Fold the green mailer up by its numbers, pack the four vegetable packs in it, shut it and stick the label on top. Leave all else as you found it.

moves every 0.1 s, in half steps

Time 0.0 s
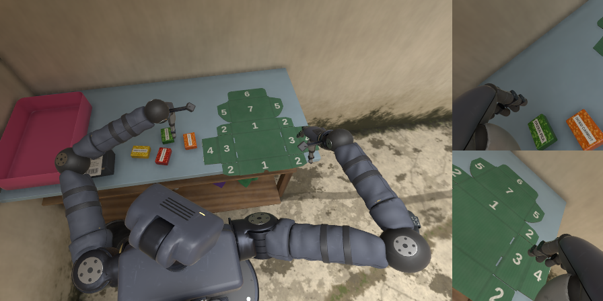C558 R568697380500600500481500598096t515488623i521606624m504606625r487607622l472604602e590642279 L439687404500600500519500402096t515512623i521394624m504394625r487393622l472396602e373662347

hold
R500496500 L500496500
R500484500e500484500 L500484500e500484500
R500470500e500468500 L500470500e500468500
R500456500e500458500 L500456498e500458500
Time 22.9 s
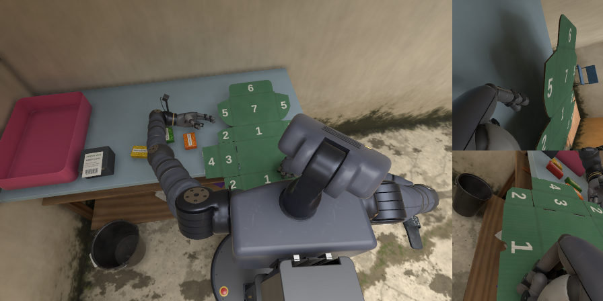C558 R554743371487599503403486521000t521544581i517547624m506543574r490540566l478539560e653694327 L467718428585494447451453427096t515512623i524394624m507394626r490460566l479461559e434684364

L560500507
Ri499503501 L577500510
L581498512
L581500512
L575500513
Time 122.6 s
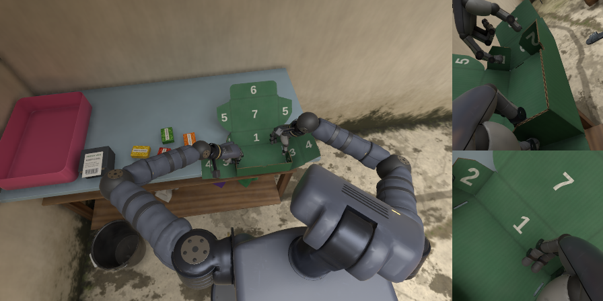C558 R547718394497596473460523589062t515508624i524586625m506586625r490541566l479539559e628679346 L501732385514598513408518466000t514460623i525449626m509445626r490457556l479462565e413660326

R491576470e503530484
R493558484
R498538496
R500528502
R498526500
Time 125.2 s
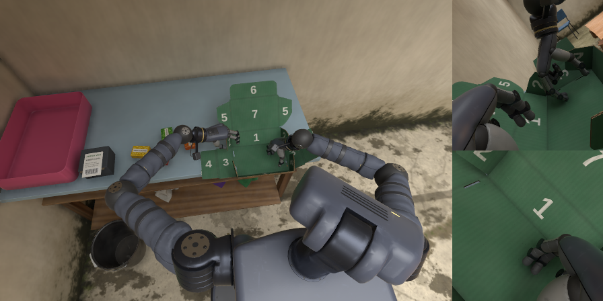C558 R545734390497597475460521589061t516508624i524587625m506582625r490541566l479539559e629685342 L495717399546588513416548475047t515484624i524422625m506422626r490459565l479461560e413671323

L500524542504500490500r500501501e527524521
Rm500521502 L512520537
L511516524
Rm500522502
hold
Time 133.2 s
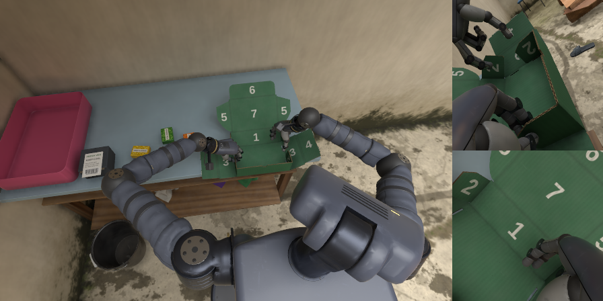C558 R548713399494596474460522589065t515508624i524585625m506591626r490541566l479539559e628676348 L499729385517598504405518475000t517454622i521443623m503440623r490460566l479461560e414661328

R521452571511514522500
R524466577513518527500e518496491
R526474581513520529500m500499500
R526476583515520531500
R524478581515520531500
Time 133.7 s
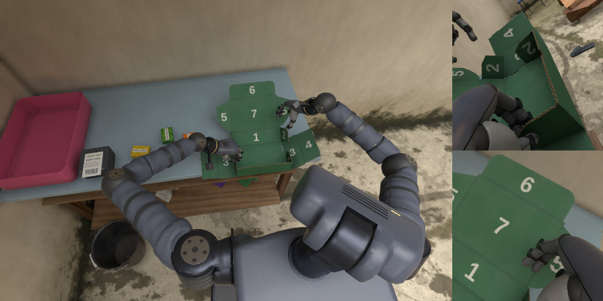C558 R552703417470594486471505595062t515508624i524585625m506586625r490541566l479539559e631675346 L499729385517598504405518475000t517454622i521443623m503440623r490460566l479461560e414661328

R526476581515520529500
R524478581515520529500
R520484581513518529500
R518496579511512526500
R510516576507502516500
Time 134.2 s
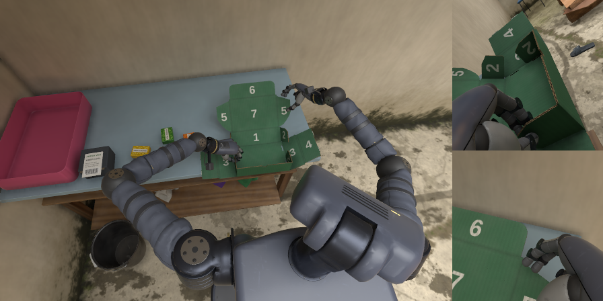C558 R558697441443582506489485598062t515508624i524585625m506586625r490541566l479539559e628679346 L499729385517598504405518475000t517454622i521443623m503440623r490460566l479461560e414661328

R503532568502494508500
R498524542500494504500
R499512516
hold
hold
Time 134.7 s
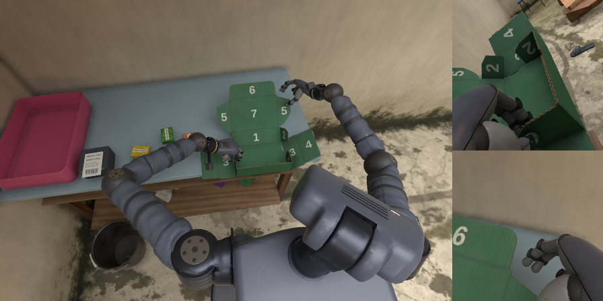C558 R558701450440580505487484598062t515508624i524585625m506586625r490541566l479539559e620679351 L499729385517598504405518475000t517454622i521443623m503440623r490460566l479461560e414661328

hold
R500502502
R502512500 L500518500
R502532500 L500518500502498504500
R502544500 L500518500504498504500
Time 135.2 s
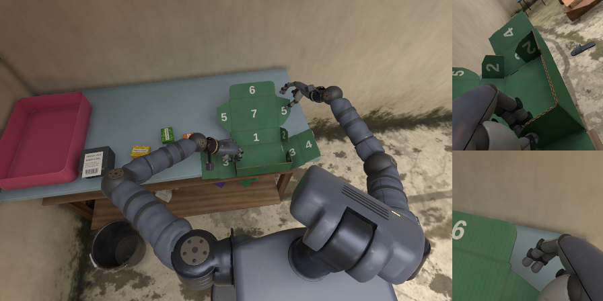C558 R558703450440580505487484598062t515508624i524585625m506586625r490541566l479539559e620680350 L499729385517598505405517475000t517454622i521443623m503440623r490460566l479461560e414661328

R504546498e504514492 L500518500504500504500
R504532490502500500500 L498520500504500502500
R505508480506500500500 L500520500504498502500
R506486466510500502500
R508470454516500503500
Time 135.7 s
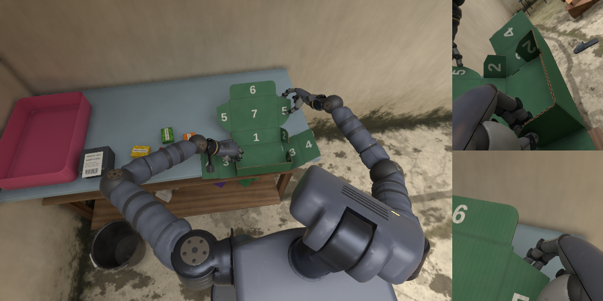C558 R560707443439579510487478597062t515508624i524586625m506586625r490541566l479539559e625684345 L499729385516598508405518475000t517454621i522443623m503440623r490460566l479461560e414660327

R507466446516500503500 L500520500500500504500
R507466444512498501500
R505470444506498502500
R505472442
R507476442500500500500
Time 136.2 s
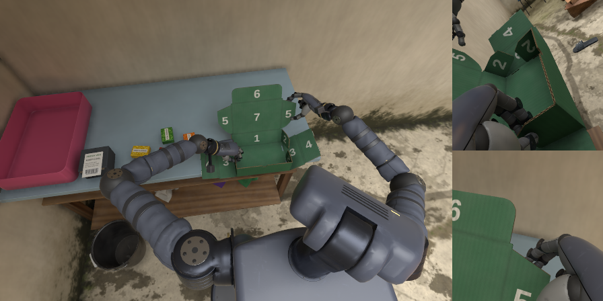C558 R561698427438577517487469594062t515508624i524586625m506586625r490541566l479539559e639685334 L499729385515598509405517475000t517454621i522443623m503440623r490460566l479461560e414660327

R507482446i500500501
R506488454
R504494466
R503498472i500498500
R503498474
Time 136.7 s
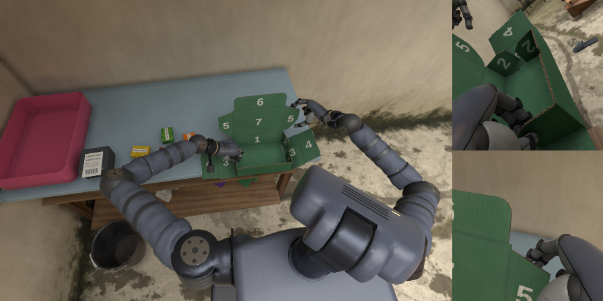C558 R563694416439577517487469594062t515508624i524586626m506586625r490541566l479539559e647685326 L499729385515598509405517475000t517454621i522443623m503440623r490460566l479461560e414660327

R503498474
R505500476
R503500482
hold
hold
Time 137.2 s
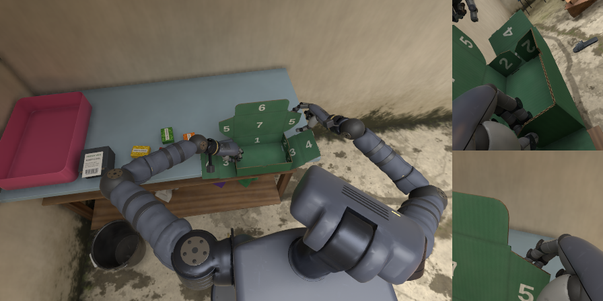C558 R563694411439577517487469594062t515508624i524585626m506586625r490541566l479539559e650684323 L499729385515598509405517475000t517454621i522443623m503440623r490460566l479461560e414660327

R500502504
hold
L498520502494500500500
L498520504484502497500
L498520506476502495500
Ri500499499 L498520506474502495500
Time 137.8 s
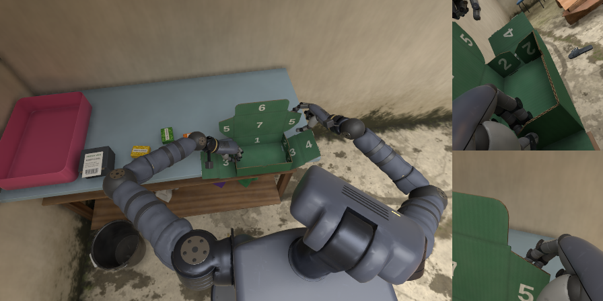C558 R563694411439577517487469594062t515508624i524585626m506586625r490541566l479539559e650684323 L499729385518598499405518475000t517454621i522443623m503440622r490460566l479461560e415662328

L498520506476504495500
L498520504478504495500
L498520504480502497500
L498522504482502499500
L498522504484502499500
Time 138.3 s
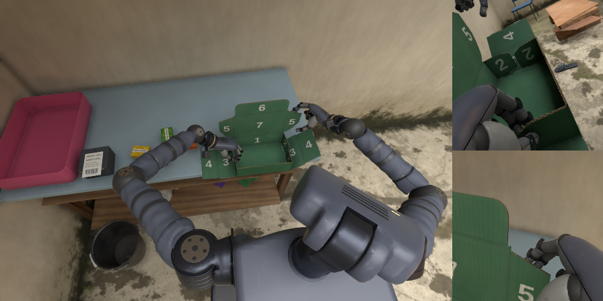C558 R563694411439577517487469594062t515508624i524585625m506586625r490541566l479539559e650684323 L499729385523595480405518475000t517454622i522443623m503441622r490460566l479461560e420666332

L498524504484500497500
Ri500500501 L496524502484500499500e515508511
hold
L496524500
hold
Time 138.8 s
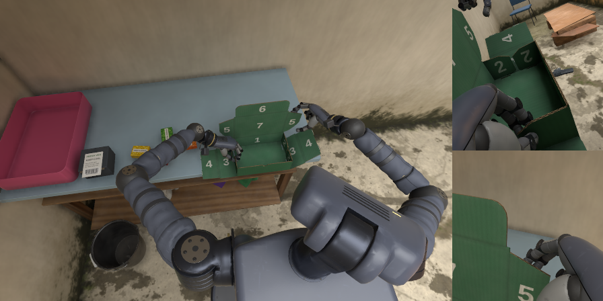C558 R564694410439577517487469594062t515508624i524585626m506586625r490541566l479539559e650684323 L499729386525594476405519475000t516454621i521442623m503441622r490460565l480461559e421666333

hold
R523492511500498500500
R549482514500496502500
R577484514
R590500508502496504500
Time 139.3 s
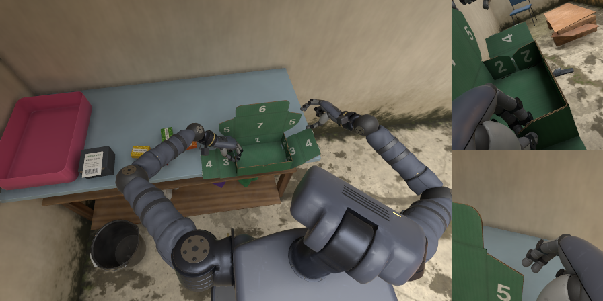C558 R573691412438577516486469594062t515508624i524585626m506586625r490541566l479539559e654679319 L499729386525594476405519475000t517454621i521442623m503441622r490460565l480461559e421666333

R576514494510492510500
R551524484519490517500
R533532478523490521500
R527534477525490521500
R525536475527488523500
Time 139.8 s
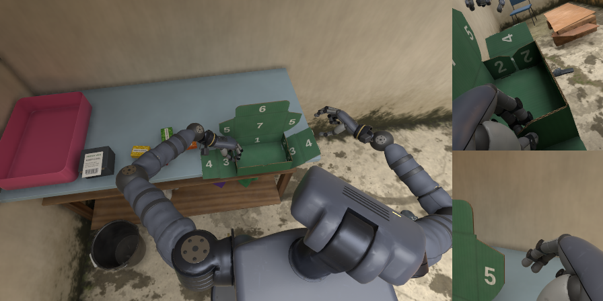C558 R588696406425561523484448584062t515508624i524585626m506586625r490541566l479539559e660683304 L499729386525594476405519475000t516454621i521442623m503441622r490460565l480461559e421666333

R525536473529488523500
R525534473531488523500
R523530475533490520500
R519528479533492516500
R515524481535494514500
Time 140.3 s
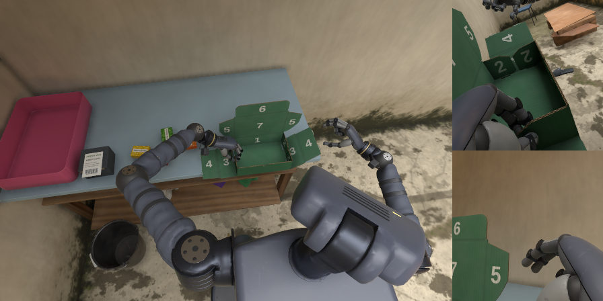C558 R594703398413538532490424564062t515508624i524585626m506586625r490541566l479539559e642709292 L499729386525594476405519475000t517454621i521442623m503441622r490460565l480461559e421666333

R513520485537496512500e442546493
R511520487537500510500e448538498
R506522490532500508500
R498528492526500507500
R486538497516500505500
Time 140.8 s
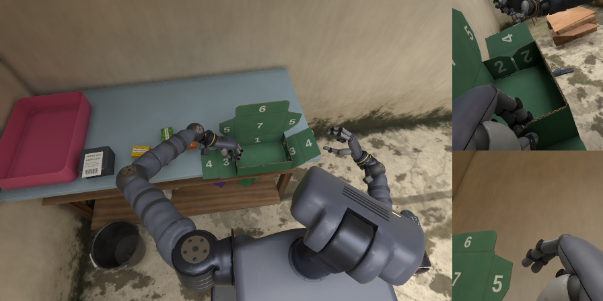C558 R596707394411521540497408540062t515508624i524585626m506586625r490541566l479539559e628719292 L499729386525594476405519475000t517454621i521442623m503441622r490460565l480461559e421666333

R476548499
R480536501
hold
hold
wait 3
R498504506
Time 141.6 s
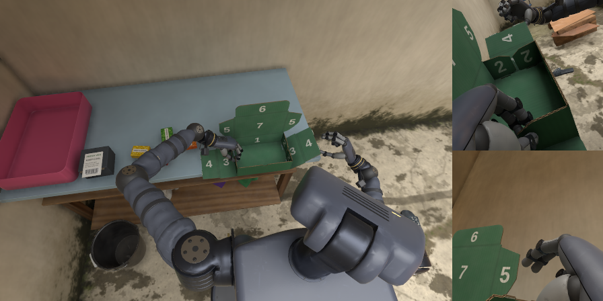C558 R593713394410518540498407537062t515508624i524585626m506586625r490541566l479539559e624721292 L499729386525594476405519475000t516454621i521442623m503441622r490460565l480461559e421666333

hold
hold
hold
R468506503498500506500
R436506501498500510500e466516492
R428490499497500514500
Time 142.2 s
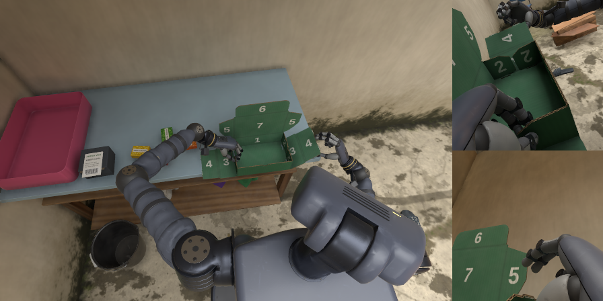C558 R586713393410515540501407538062t515508624i524585626m506586625r490541566l479539559e620723291 L499729386525594476405519475000t517454621i521442623m503441622r490460565l480461559e421666333

R438472503497500514500
R442472505497500518500
R444482507497500522500
R454508510497500522500i500501500
R467532514497500518500t499500501
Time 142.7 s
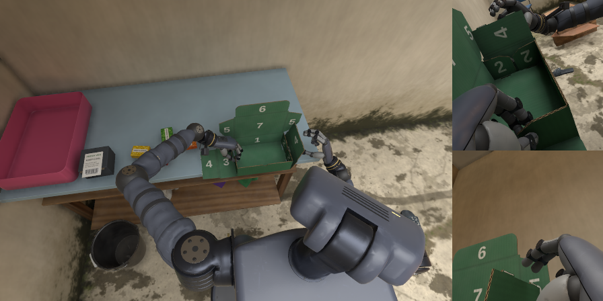C558 R571709394408499540519410540062t515508624i524585626m506586625r490541566l479539559e608727290 L499729386525594476405519475000t517454621i521442623m503441622r490460565l480461559e421666333

R479544515498498506500
R487540513502494492500e507496520
R488526509503492478500t499498500
R488510507505490468500t499496500
R486506507504488462500t497492500
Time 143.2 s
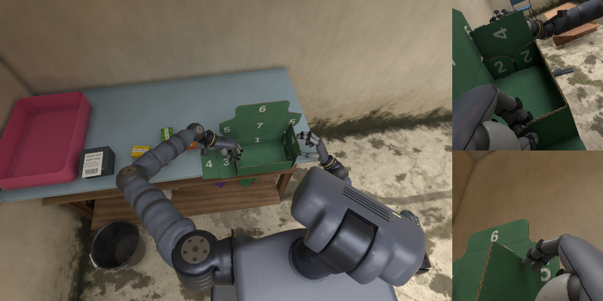C558 R567715395407511534503408539054t518516625i524586626m506586625r490541566l479539559e609726295 L499729386525594476405519475000t516454621i521442623m503441622r490460565l480461559e421666333

R486506507504488460500t496489500
R486506507506488460500t495487499
R486500507508488462500t499498499
R486500503508488464500t501502499i500499499e545474524
R486500501510488465500t501503500e543474524
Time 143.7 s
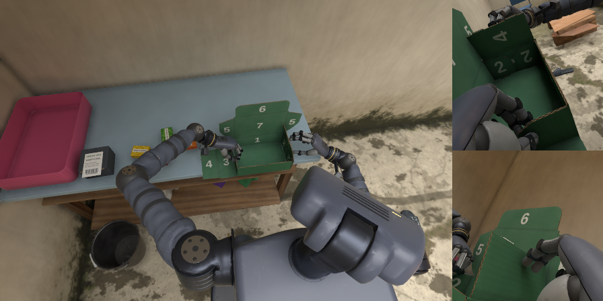C558 R563716395413542525466411530064t515507624i523586625m506586625r490541566l479539559e622721301 L499729386525594476405519475000t516454621i521442623m503441622r490460565l480461559e421666333

R484502501512488465500
R482502499514488465500
R484502499512490465500
R484504499508494466500i501498501
R482506501504498464500
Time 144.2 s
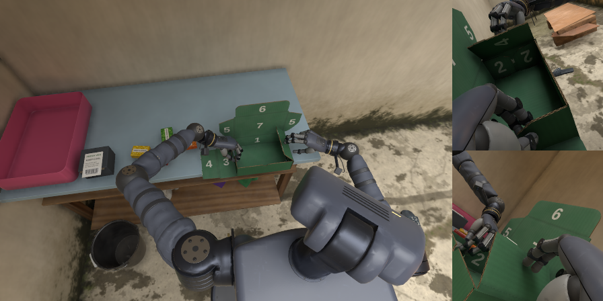C558 R560717394428565524438424518063t515508624i523586625m506586625r490541566l479539559e630714306 L499729386525594476405519475000t516454621i521442623m503441622r490460565l480461559e421666333

R480506503502502462500
R482506505498504460500
R484508507494506462500
R484510509492508462500
R484510509490508462500
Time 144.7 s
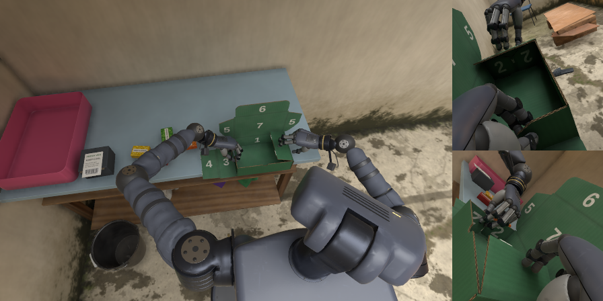C558 R557719394453585525418448522062t515508624i524585626m506586625r490541566l479539559e638705313 L499729386525594476405519475000t516454621i521442623m503441622r490460565l480461559e421666333

R486510509488510463500
R488512509488512465500
R490514508488512465500i500501500
R490516508486510465500
R490516506486506465500
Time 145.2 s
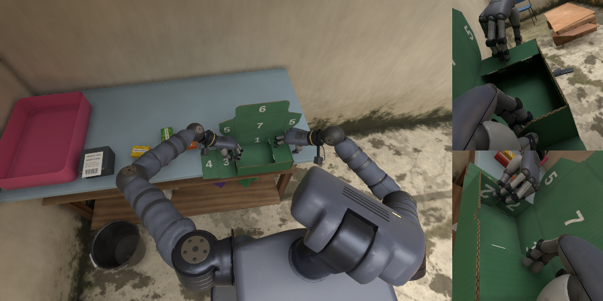C558 R555721395488598517408483535062t515508624i524585625m506585625r490541566l479539559e637699324 L499729386525594476405519475000t517454621i521442623m503441622r490460565l480461559e421666333

R492516504486504465500
R494518502486498463500
R494520500486492463500m501501501
R496520498484488463500
R496520498484488465500m501500501
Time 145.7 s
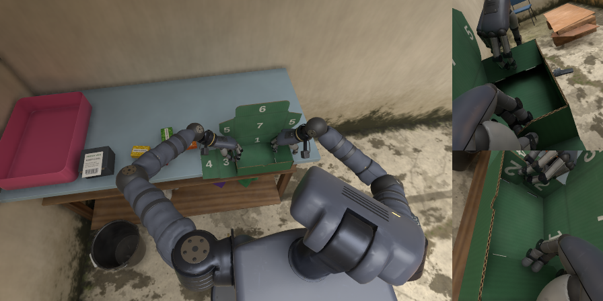C558 R555725393521598506407518531063t515508624i524585626m506587625r490541566l479539559e628694337 L499729386525594476405519475000t517454621i521442623m503441621r490460566l480461559e421666333

R498518500490488464500
R498518500496490464500m500498501
R500516502502490464500
R502516502506492464500
R504516504512494463500m500498500
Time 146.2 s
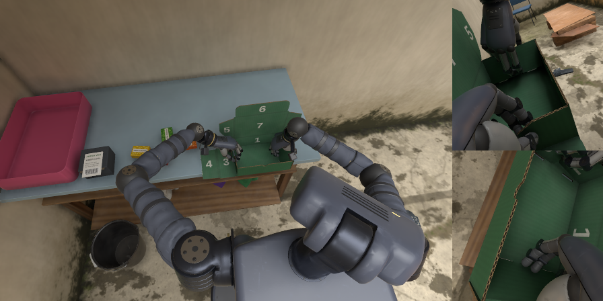C558 R556727393548587508414545524063t515508624i524585626m506586626r490541566l479539559e619690345 L499729386525594476405519475000t517454621i521442623m503441621r490460566l480461559e421666333

R504516504516496465500
R504514504519504471500
R506512504517512479500
R508508506515522487500
R508504506514532493500
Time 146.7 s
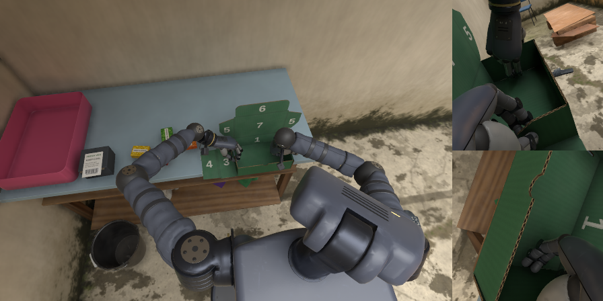C558 R558729393569571515430559541063t515508624i524585626m507587626r490541566l479539559e614689347 L499729386525594476405519475000t517453621i521442623m503441621r490460566l480461559e421666333

R508502506512536495500
R510502506512536495500m499498499
R510500506514538495500m499497499
R510502506512534495500
R508508506500516492500
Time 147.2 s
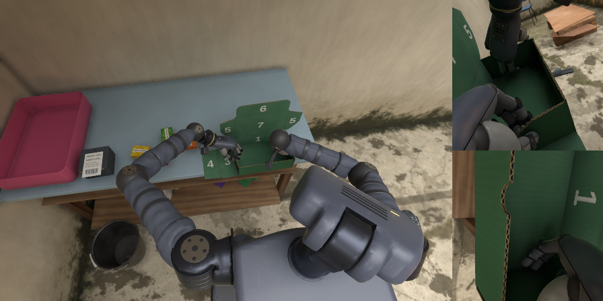C558 R560729393573568500449555565066t513507624i524585626m508590625r490541566l479539559e610691347 L499729386525594475405519475000t517453621i522441623m503442621r490460566l479461560e421666333

R506514508489496488500t502502500m498498500
R504508506488482499500t502507500i499497500m498496500r500500499
R502502502488474511500t502513500i499495500m499496501r500500497l500500498
R498496500491472518500
R496494500493472520500i500496500m500496500r500500497l501500497
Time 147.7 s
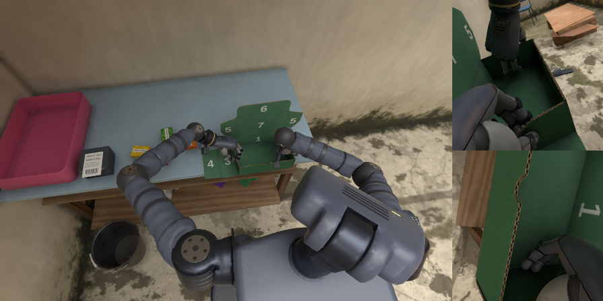C558 R560729393568573509434556549054t515515624i523581626m507587625r491541564l479539557e613690347 L499729386525594475405519475000t517453621i521441623m503442621r490460566l480461559e421666334

R496498502495482512500t500504500m500496500r499500497
R498500502498494504500t500501500l500500498
R498502502i500499500m500497500r500501498l500501499
hold
Rr500500501l500501501
hold
Rt501500500r500499502l500500502
Rr500500502
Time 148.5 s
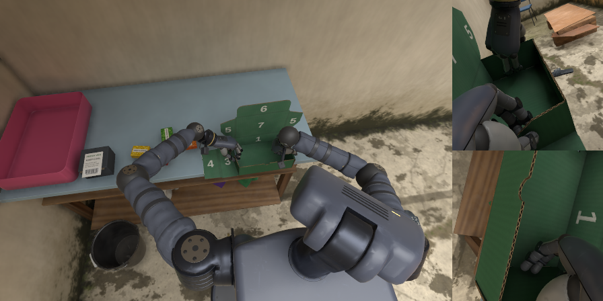C558 R559729393565575512429554545051t515515624i523579626m507584625r490540563l479540557e616690346 L499729386525594475405519475000t517453621i521441623m503442621r490460566l480461559e421666334

hold
Rl500499501
Rr500500501
hold
R500502502496494504500t501507500i500497500m499497500
R502500504489486515500t502517498i500492499m499492499r500500498l501501499
R506496506485478521500t502527494i499488498m499487498r500500497l501501497
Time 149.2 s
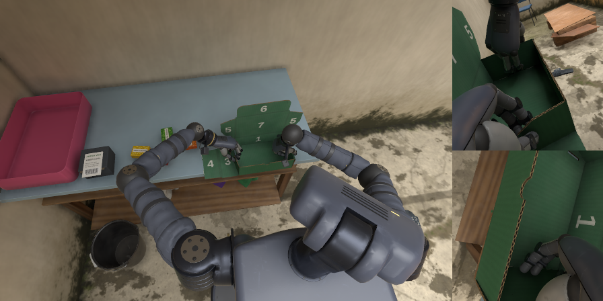C558 R559728393558580512422551537040t516522624i523573625m506580625r490541563l479539557e618690345 L499729386525594475405519475000t517453621i521441623m503442621r490460566l480461559e421666334

R506496506485476523500t502526493i499489498m500487497
R504498508485476523500t501522494i499488498m500485497r500500497e528492491
R502498508483478523500t501518495i500491498m500487497r500500497l500500498e524490493
R500496510483478523500t500517495i500492498m500489498l500500498
R500496510485476523500t501518494i500493498m500491498r500501497l500501498
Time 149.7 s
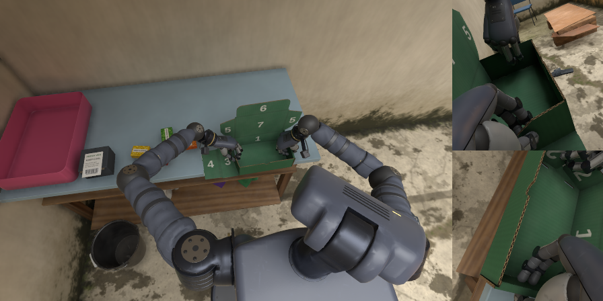C558 R561727394538592510408537512011t516536622i523559622m506565622r490541559l479540554e625688342 L499729386525594475405519475000t517453621i521441623m503442621r490460566l480461559e421666334

R500496508485476523500t501518493i499494499m500493499l500501498
R500496508485476525500t501518493i499493499m500494499l500501498
R500496510485478525500t500518493i499492498m500494499r499501498
R500498510487482523500i499490497l500501499
R500500508489486523500t499518493i499489496m499494498
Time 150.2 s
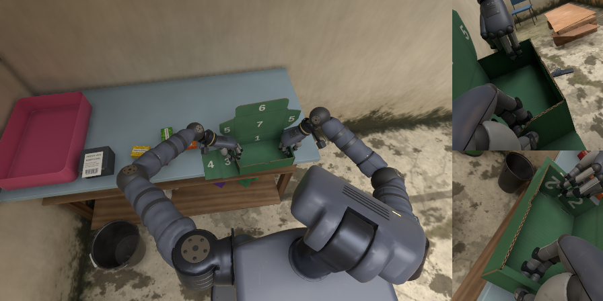C558 R561726395518598505402518491005t517540621i523559624m507561623r490542556l478541551e627689341 L499729386525594475405519474000t517453621i521441623m503442621r490460566l480461559e421666334

R500500506491488522500t499518493i498488496m499493498r500501499
R500502506493492522500i498487496
R500504506493496522500t498518493i498486495
R500504504495498524500t498519492m500493497
R500504504495500524500i498486494
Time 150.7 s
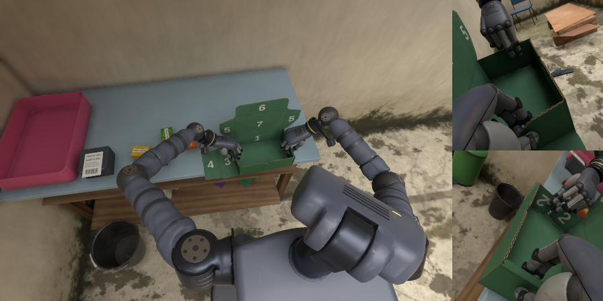C558 R561726395496600500401496484004t517540622i523559625m506560624r490543556l478542551e628691338 L499729386525594475405519474000t517453621i521441623m503442621r490460566l480461559e421666334

R498504504497500518500
hold
R496502504
hold
Rt498518493i499485494
hold
Rt498521490i498483492m500491496
Rt498522490i497482492
hold
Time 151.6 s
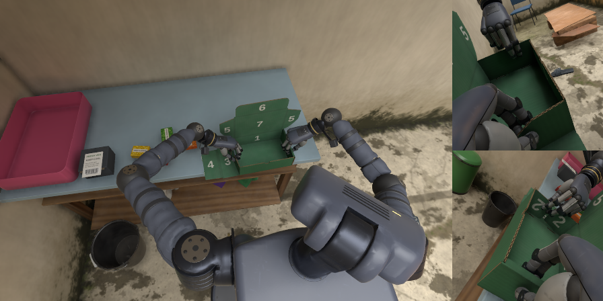C558 R562726395488599499402488485003t517541622i522559625m507560624r490543556l478542551e629693337 L499729386525594475405519474000t517453621i521441623m503442621r490460566l480461559e421666334

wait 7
Rt497521490i498481491
hold
hold
hold
hold
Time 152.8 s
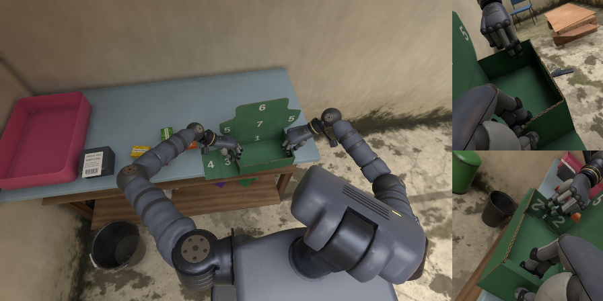C558 R562726395488599499402488485003t517540622i525558624m507560624r490543556l478542551e629693337 L499729386525594475405519474000t517453621i521441623m503442621r490460566l480461559e421666334

R496514502t496517493i495485493m499495498 L500510500t501485493i499510496m501506498
R496526500498498500500t495513495i496487494m500497499 L500500504
R496532500t495510496i496488495m500498500 L500498504
R496542500498498500500t496509497i498489496m500499500
R498546500t499509497i498491497m500501501
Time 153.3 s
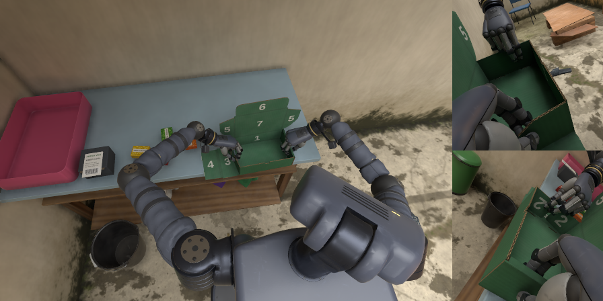C558 R561729395487599499402487484005t512538623i523557624m507559624r490543555l478542551e628694336 L499728386524593473405517474000t517454622i521441623m504442621r490460566l479461560e422666334

R500552500498498498500t504512496i500496499m499497498 Lt501486493i500506498
R500560498m499498498 Lm500505498
R502568498494498496500t504512496
R502566498
R500506508498500500500 L500506508
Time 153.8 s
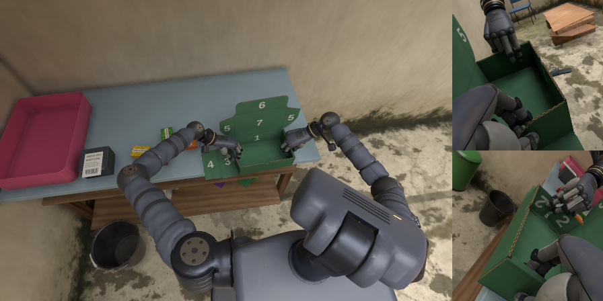C558 R561730396486599504403487482006t514536623i523556624m506557622r490543554l478542551e628695335 L499728386524593473405517474000t517454622i521440624m504442621r490460566l479461560e422666335

hold
hold
Ri499495499m500498500
hold
hold
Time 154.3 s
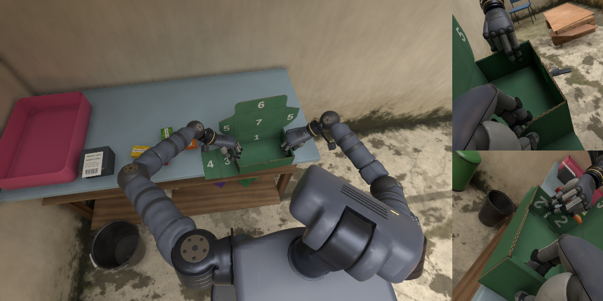C558 R560730397485599503403486482006t514537623i524557625m506558623r490543555l478542551e628695336 L499728387524593473405517474000t517454622i521440624m504442621r490460566l479461560e422666334

R500508494496504498500 L504502502500502500500
R501506488t502511497 L506504502500504500500
R501506486498504500500 L508504502498506500500i500506498m500504498
R501508486498506500500 L508504502
R501506486498506498500 L508504502498504500500
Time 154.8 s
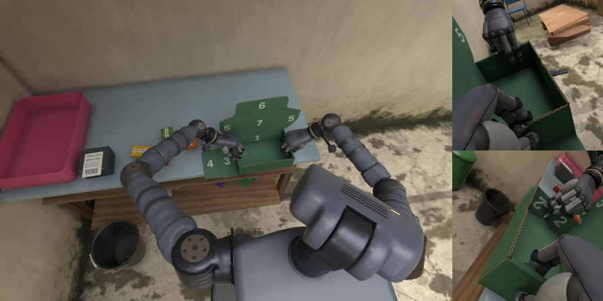C558 R561730395485599503402486486006t514537624i524557625m506558623r490543555l478542551e630696333 L500728387523593472404517478000t517454622i522441624m503441622r490460566l479461560e424666336

R501506486498504498500 L506504502498504500500
R502506490 L504504500498504500500
R500506494498502500500
hold
hold
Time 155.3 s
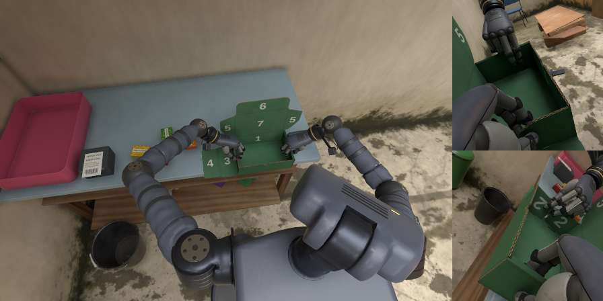C558 R561730393486599503402486488006t514537624i524557625m506558623r490543555l478542551e632696332 L501728387522593472403517480000t517454622i522441624m503440622r490460566l479461560e425666337

R500508498t502508497i499496498 L502502500502498500500t501490495i500504498m500505498
Rt501503499i500499499m500499499 L502500498506498500500t500496499i500501500m500502500
Rt500499500i500501500m500501500 L504498496506498500500t500501500i500499500m500499500
R500506500t500498500i500502500m500503500 L504496496506496500500t500502500i500498500m500498500
R500492502496498498500t500497500i500504500m500504500 L504496498508496500500t500503500i500496500m500497500
